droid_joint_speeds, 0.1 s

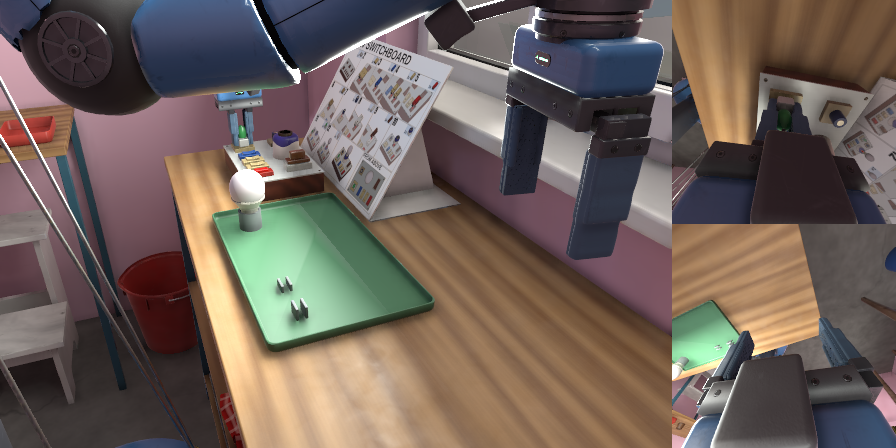R joints 9 26 89 0 -115 -9, 570 -294 279, 0 0 -100, 0 -100 0, 94. L joints 53 12 71 0 -83 48, 334 553 68, 0 -1 -100, 98 20 0, 21. Torso joints 831. Base. Camera 356 -625 457, 14 87 -46, 99 -17 -2

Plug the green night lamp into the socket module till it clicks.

[-0.01, 0.00, -0.01, 0.00, 0.00, 0.00, 0.00, -0.01, 0.01, -0.02, -0.01, 0.01, 0.04, 1.00, 0.000, 0.000, 0.000, 0.00]
